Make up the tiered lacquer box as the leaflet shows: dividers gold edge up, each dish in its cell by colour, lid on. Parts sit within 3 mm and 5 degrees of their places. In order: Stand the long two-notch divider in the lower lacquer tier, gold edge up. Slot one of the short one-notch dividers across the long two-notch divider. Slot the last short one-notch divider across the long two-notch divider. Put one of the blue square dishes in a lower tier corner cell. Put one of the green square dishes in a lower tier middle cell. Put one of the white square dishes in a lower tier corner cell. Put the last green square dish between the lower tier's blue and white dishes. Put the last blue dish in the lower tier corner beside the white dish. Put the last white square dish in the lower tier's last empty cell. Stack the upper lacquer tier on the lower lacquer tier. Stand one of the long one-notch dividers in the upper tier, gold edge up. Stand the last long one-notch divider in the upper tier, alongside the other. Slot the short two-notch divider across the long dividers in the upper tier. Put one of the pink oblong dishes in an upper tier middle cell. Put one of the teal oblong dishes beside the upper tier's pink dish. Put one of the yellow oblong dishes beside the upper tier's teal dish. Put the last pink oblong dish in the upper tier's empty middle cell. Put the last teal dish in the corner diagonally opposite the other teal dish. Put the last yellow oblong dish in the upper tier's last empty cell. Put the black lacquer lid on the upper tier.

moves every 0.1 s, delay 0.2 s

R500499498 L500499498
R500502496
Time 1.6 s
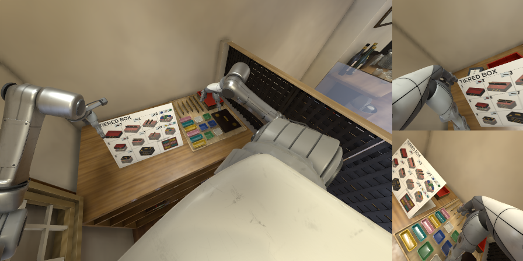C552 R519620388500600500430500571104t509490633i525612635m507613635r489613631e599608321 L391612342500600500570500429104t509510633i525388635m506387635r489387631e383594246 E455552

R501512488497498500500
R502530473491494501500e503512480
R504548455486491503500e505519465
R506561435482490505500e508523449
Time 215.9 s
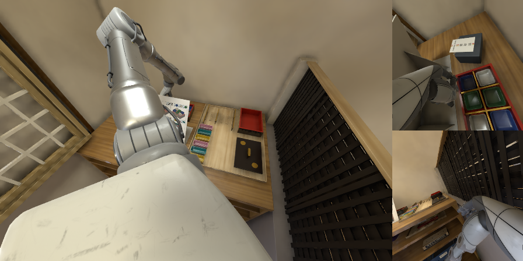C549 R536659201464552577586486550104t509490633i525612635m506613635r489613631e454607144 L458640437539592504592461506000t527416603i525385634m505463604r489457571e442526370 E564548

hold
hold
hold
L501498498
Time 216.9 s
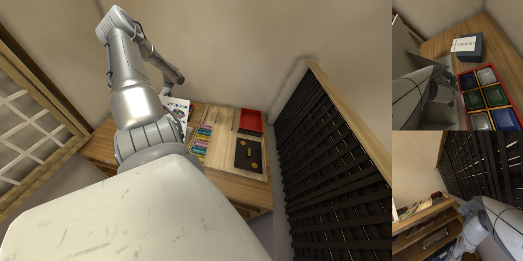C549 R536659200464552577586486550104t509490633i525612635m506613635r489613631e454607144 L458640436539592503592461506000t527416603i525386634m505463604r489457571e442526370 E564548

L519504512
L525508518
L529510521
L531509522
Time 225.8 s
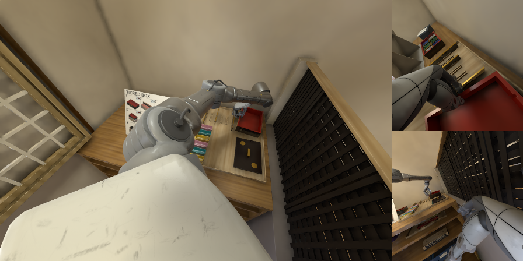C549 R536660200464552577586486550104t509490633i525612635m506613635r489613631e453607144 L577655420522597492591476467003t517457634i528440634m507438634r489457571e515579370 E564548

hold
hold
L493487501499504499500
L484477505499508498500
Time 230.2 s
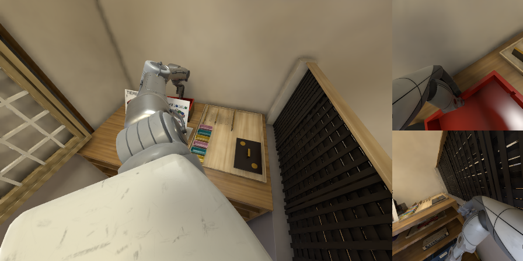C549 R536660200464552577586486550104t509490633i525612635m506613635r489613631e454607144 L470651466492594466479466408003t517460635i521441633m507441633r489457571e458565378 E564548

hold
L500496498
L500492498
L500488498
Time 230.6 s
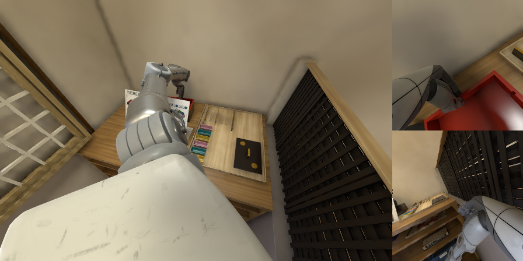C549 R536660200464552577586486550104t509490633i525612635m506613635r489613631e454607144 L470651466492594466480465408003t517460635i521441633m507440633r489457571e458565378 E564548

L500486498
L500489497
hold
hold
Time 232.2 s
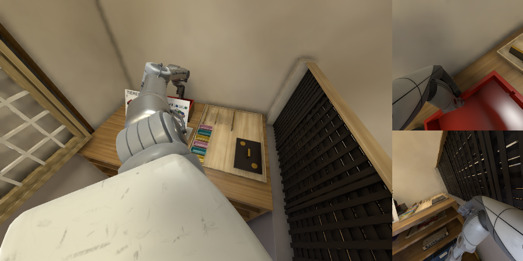C549 R536660200464552577586486550104t509490633i525612635m506613635r489613631e454607144 L470652467491594468475467409003t517460635i521441633m506440633r489457571e458565378 E564548

hold
Lt499508500i500497500m500492500
Lt498514499i497493500m499492499
Lt498512498i497493500
L500499498501500500500t498513499i496493499m500491500
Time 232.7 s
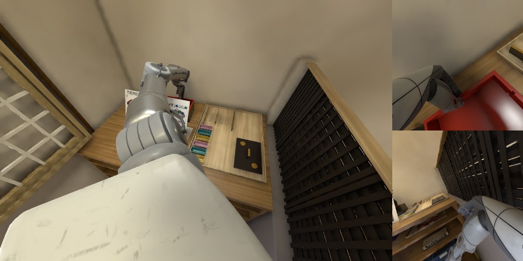C549 R536660200464552577586486550104t509490633i525612635m506613635r489613631e454607144 L470652466491594468475466409007t516462634i521440633m506438632r489457571e458565378 E564548

Lt500501501i502493501m501496502
L500499498t500497501i503495502m501499503
Lt501494500i504498502
Lt501496500i504500501
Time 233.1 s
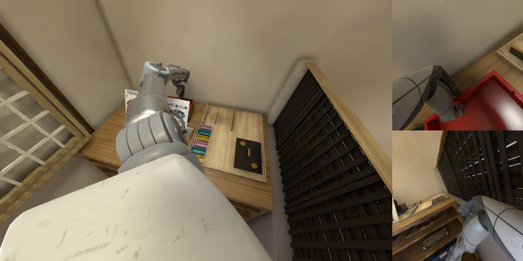C549 R536660200464552577586486550104t509490633i525612635m506613635r489613631e454607144 L470652467490594468475467409029t514475634i518432633m506428633r489457571e457565378 E564548

hold
hold
hold
Li501500501
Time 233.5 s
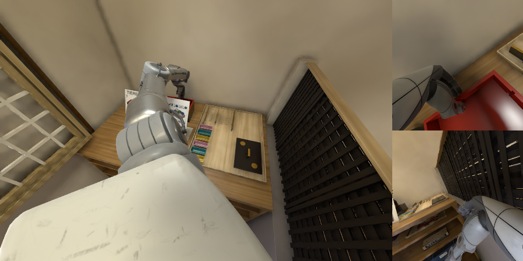C549 R536660200464552577586486550104t509490633i525612635m506613635r489613631e454607144 L470652467491594468475467409022t515469634i524430635m506430635r489457571e457565378 E564548

L500496498
L500486498
L500473498500501500500
L501461497502505499500
Re499501501 L502454495504510499500e482459496
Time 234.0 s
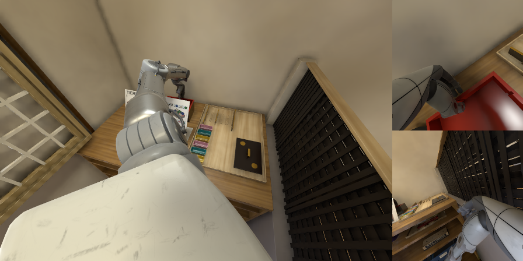C549 R536660200464552577586486550104t509490633i525612635m506613635r489613631e454607144 L470646466490594469474467409022t515469634i525430636m506430635r489457571e455560378 E564548

L504450492505514498500e482454493
L507450488505517497500e485453491
L512453484505518497500
L516457481504517496500
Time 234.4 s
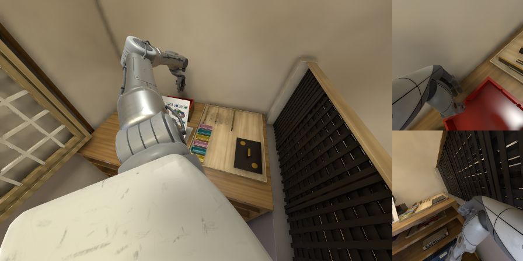C549 R536660200464552577586486550104t509490633i525612635m506613635r489613631e454607144 L472626464487597478456474414022t515469634i525430636m506430635r489457571e446539375 E564548

L520464476504517496500
L524472471504518495500
L527481467503518495500
L529489466503517495500
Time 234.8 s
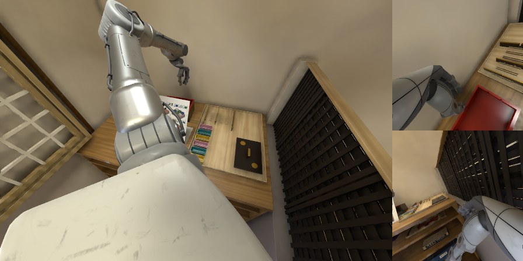C549 R536660200464552577586486550104t509490633i525612635m506613635r489613631e454607144 L480611455488599489433484427022t515469634i525430636m506430635r489457571e444519368 E564548

L530495464503517494500
L531498463503517494500
L531499464502517495500
L529500466501516495500
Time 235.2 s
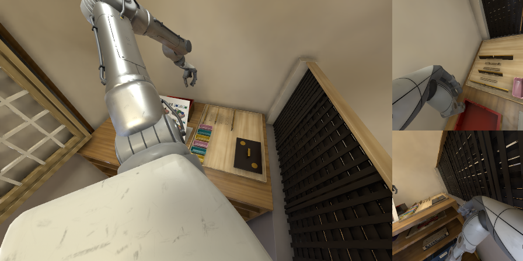C549 R536660201464552577586486550104t509490633i525612635m506613635r489613631e454607144 L493608440493600497416493446022t515469634i525430636m506430635r489457571e443509363 E564548

L525504471501513495500
L519506478501510496500
L511504487
hold
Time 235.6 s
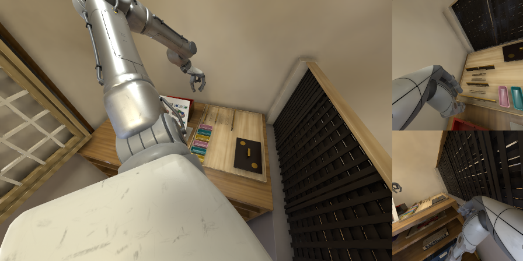C549 R536660201464552577586486550104t509490633i525612635m506613635r489613631e454607144 L503609428499600501407499464022t515469634i525430636m506430635r489457571e442507362 E564548

hold
hold
hold
hold
L500500499
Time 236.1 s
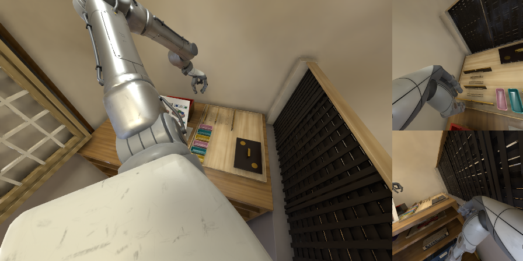C549 R536660201464552577586486550104t509490633i525612635m506613635r489613631e454607144 L504610427500600500406500465022t515469634i525430636m506430635r489457571e442508362 E564548

L500500500500501500500
hold
L501499499
hold
B499501500
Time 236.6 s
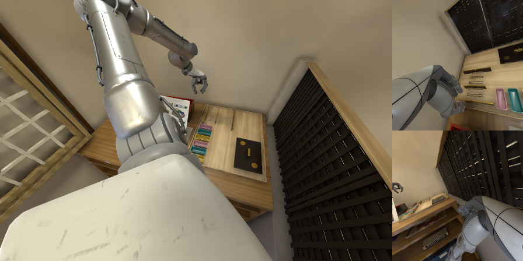C549 R536660201464552577586486550104t509490633i525612635m506613635r489613631e454607144 L504610427500600500406500466022t515469634i525430636m506430635r489457571e442508362 E564548

B494506496
B484515489
B473524482
B465532477
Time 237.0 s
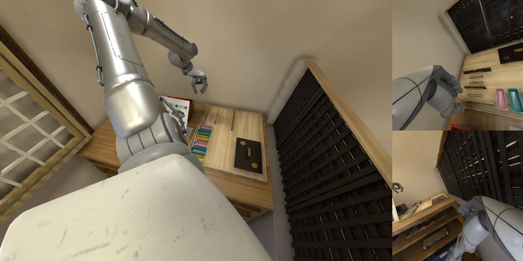C549 R535660201463552577586486550104t509490633i525612635m506613635r489613631e451607145 L504610427499600500406499466022t515469634i525430636m506430635r489457571e439508363 E564548

B460537474
B459538474
B463534476
B470528480
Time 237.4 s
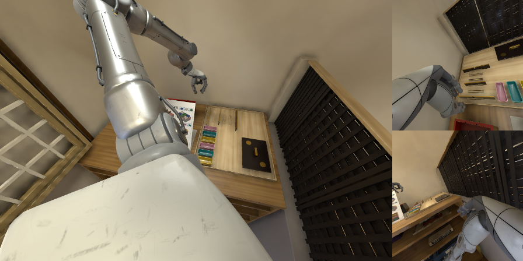C549 R536660201464552577586486550104t509490633i525612635m506613635r489613631e455607144 L505610427500600500406500466022t515469634i525430636m506430635r489457571e443508362 E564548

B479519486
B490509493
hold
hold
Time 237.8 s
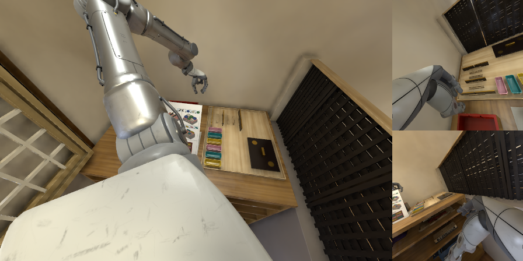C549 R537660200464552577586486550104t509490633i525612635m506613635r489613631e456607143 L505610426500600500406500466022t515469634i525430636m506430635r489457571e444508361 E564548

hold
hold
hold
hold
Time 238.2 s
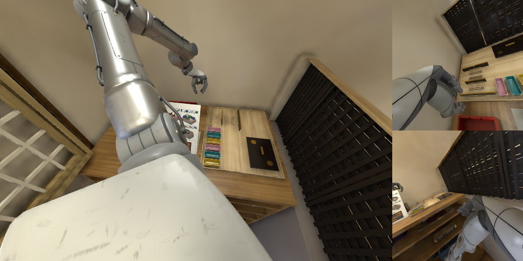C549 R536660201464552577586486550104t509490633i525612635m506613635r489613631e453607144 L504610427500600500406500466022t515469634i525430636m506430635r489457571e441508363 E564548

hold
hold
L512500503500502500500t501497500i501504500m500502500
L524501509500505500500t500497499i500503499m500501500
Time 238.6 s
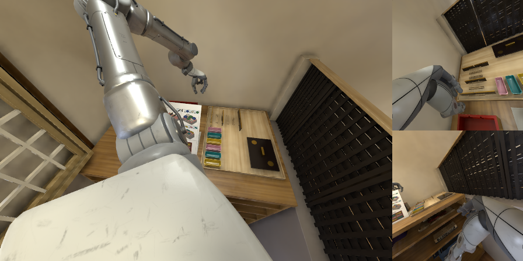C549 R536660201464552577586486550104t509490633i525612635m506613635r489613631e454607144 L504610427500600500406500466022t515469634i525430636m506430635r489457571e442508362 E564548

L533505514500508500500t501486496i499507498m500506498r500500498
L538511517500510500500t500498500i500502500m500502500r500500501
L539520516501512500500t500497500i500502500m500501500r500500501
L536529514501513500500t500490497i499506498m500505498r500499498
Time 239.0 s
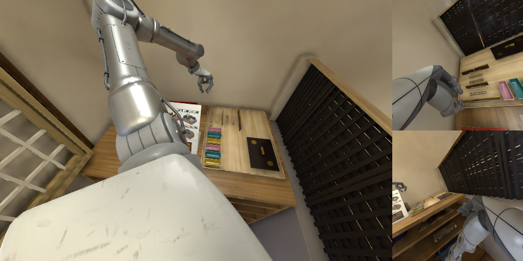C549 R536660201464552577586486550104t509490633i525612635m506613635r489613631e454607144 L518613433500600499403499477008t517460632i525436635m506435634r489457570e445522370 E564548

L527539510501513499500t500502501i500499500m500501501r500499500
R500500499 L517545505501513499500t500497500i500501500m500502500r500500499
L507547501501513500500t498508503i501495502m500497502r500501502
L502546499501511500500t499505501
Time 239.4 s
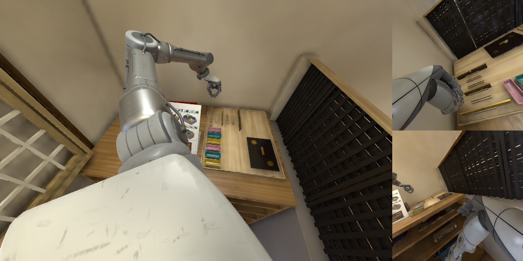C549 R536660200464552577586486550104t509490633i525612635m506613635r489613631e453607144 L529629437500600499400500497007t517459633i525437635m506436635r489456570e453546378 E564548

L500541499501509500500r500500501
L499535499501508500500
L500528498501506500500e513523500
L500522498500503500500e512516500
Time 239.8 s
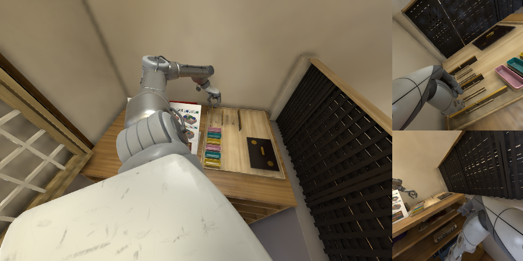C549 R536660200464552577586486550104t509490633i525612635m506613635r489613631e454607144 L530648438500600500401500512014t516464634i525434636m506434635r489457571e460563379 E564548

L500511499500501500500
hold
L499498499
hold
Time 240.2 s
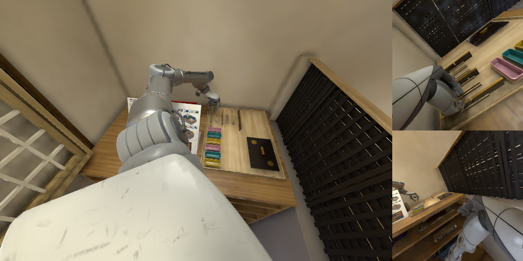C549 R536659200464552577586486550104t509490633i525612635m506613635r489613631e453607144 L530654437500600500401500515014t516464634i525434636m506434635r489456571e463567379 E564548

hold
hold
L499498499
hold
L499498499
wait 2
L499510499
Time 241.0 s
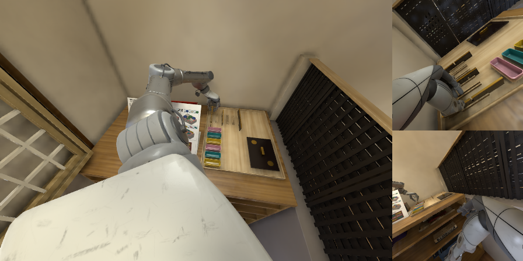C549 R536659201464552577586486550104t509490633i525612635m506613635r489613631e453607144 L530654438500600500401500515014t516464634i525434636m506434635r489456571e463566379 E564548

L499520499
L500522499
L500517499
L500508498
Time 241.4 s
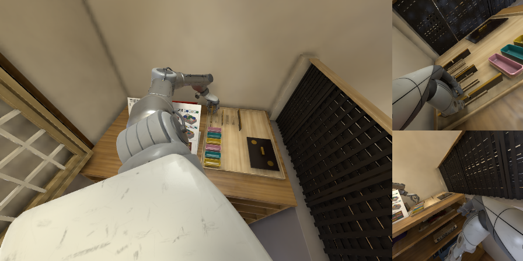C549 R536659201464552577586486550104t509490633i525612635m506613635r489613631e453607144 L529661438500600500401500515014t516464634i525434636m506434635r489456571e466572378 E564548

L500501498
hold
hold
Lt500499500i500503500m500502500
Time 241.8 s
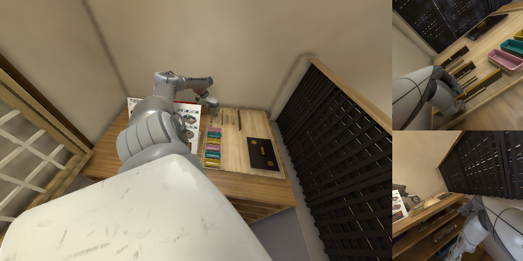C549 R536659201464552577586486550104t509490633i525612635m506613635r489613631e453607144 L530664438500600500401500515014t516464634i525434636m506434635r489456571e467574378 E564548

Lt501496500i500506500m500505500
Lm500505500
Lt501496501i500506500m500505500
Lt501497501i500506500m500505500
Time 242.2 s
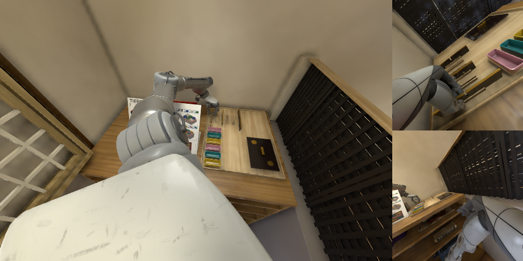C549 R536659201464552577586486550104t509490633i525612635m506613635r489613631e453607144 L530664438500600500401500515006t517461634i525439636m506438636r489456571e467574378 E564548

Lt501496500m500505500
Lt501495498i499504498m500502499
Lt501487495i498506497m500504497r500500498
L499499499t502479492i498510496m500507495r500500497
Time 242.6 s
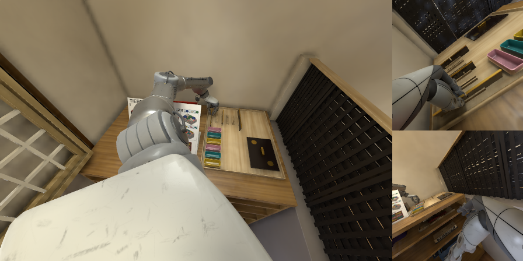C549 R536659201464552577586486550104t509490633i525612635m506613635r489613631e453607144 L530664438500600500401500515001t517460635i526443636m507442636r489456571e467574378 E564548

Lt502478491i497511495m499509495r500500497
Lt502479492i497512495r500500497
Lt502480492r500500497
Lt502480492r500500497
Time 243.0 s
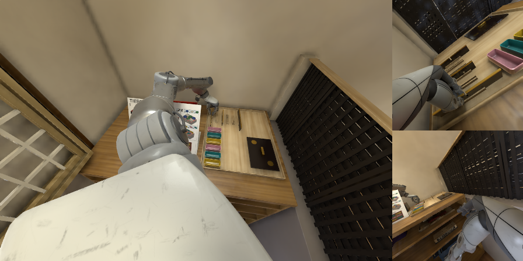C549 R536659201464552577586486550104t509490633i525612635m506613635r489613631e453607144 L529664438500600500401500515000t517457634i525443636m506442635r489456568e467574378 E564548

Lt502480492r500500497
Lt502480492r500499497
L500497499t502480492r500499497
L500490499t502480492r500499497
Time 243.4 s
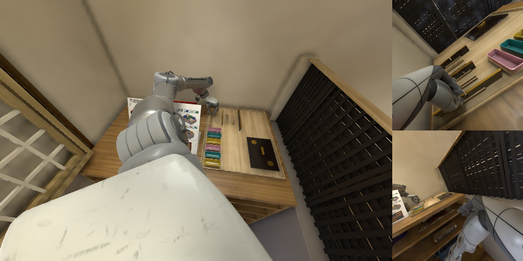C549 R536659201464552577586486550104t509490633i525612635m506613635r489613631e453607144 L529664438500600500401500515000t517457634i526443636m506442635r489456564e467574378 E564548

L499481498t501480492r500499498
L499474498t501480492
L499471499t501480492r500498499
L500481499t501480492i497512495
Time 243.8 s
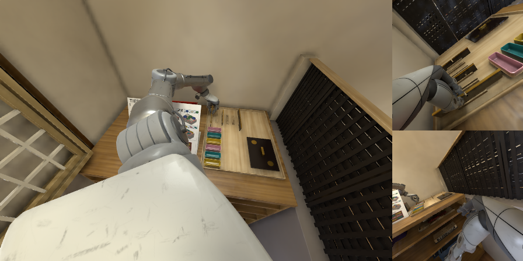C549 R536659201464552577586486550104t509490633i525612635m506613635r489613631e453607144 L530657438500600500401500515000t517458634i526443636m506442635r489455561e464569378 E564548

L500493498t501480492
Lt501480492
Lt501480492
L500497499500501500500t501480492
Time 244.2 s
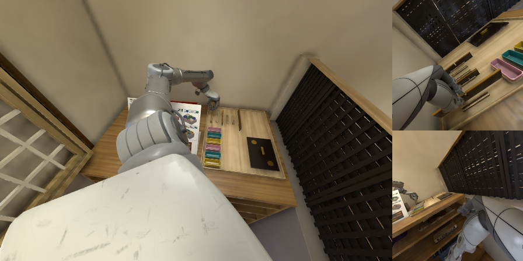C549 R536659201464552577586486550104t509490633i525612635m506613635r489613631e453607144 L529652438500600500401500515000t517458634i525443636m506443635r489453560e462566379 E564548

L498487498500507500500t501480492
L496477498500513500500t501480492e507491502
L492474497500516500500t501480492
L489475496500518500500t501480492
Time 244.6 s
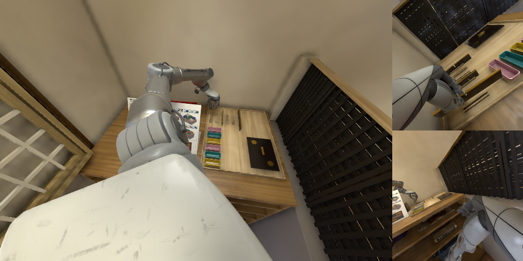C549 R536660200464552577586486550104t509490633i525612635m506613635r489613631e454607144 L529648438500600500403500525000t517458634i525443636m506443635r489453560e463564379 E564548

L485479496500518500500t501480492
L482481496500518501500t500480492
L480485495499518501500t500480492
L479488495499518501500t500480492m500508496
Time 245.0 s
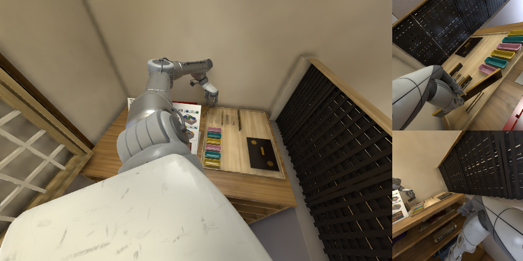C549 R536660201464552577586486550104t509490633i525612635m506613635r489613631e454607144 L523639436500600501413500550000t517458634i525443636m506443635r489453560e464561380 E564548

L478491494500518501500t500480492
L477493494500518501500t500480492
L477495494499518501500t500480492
L477496494499518501500t500480492
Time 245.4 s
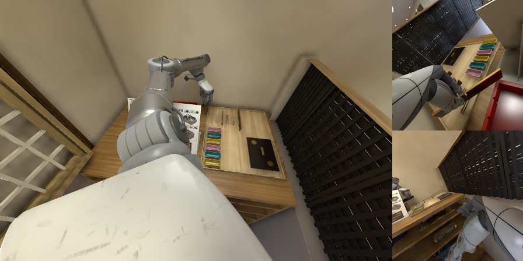C549 R536660201464552577586486550104t509490633i525612635m506613635r489613631e454607144 L513636435500600501430499571000t517458634i525443636m507442635r489453560e464561380 E564548

L477497494500518501500t500480492
L477498494500518501500t500480492
L477498494500518501500t500480492
L477499494500518501500t500480492
